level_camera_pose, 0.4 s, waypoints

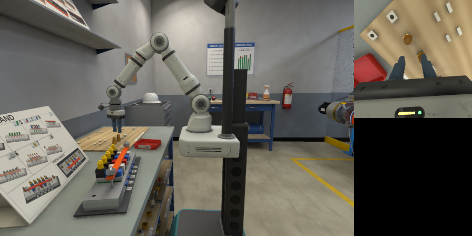R -356 259 1069, 0 100 0, -81 1 58, 34. Base. Camera 347, 0 18 98, 100 2 0
R411565517500600500419501558034 B500500500

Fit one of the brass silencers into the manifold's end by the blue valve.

R409566525500600500408500540034
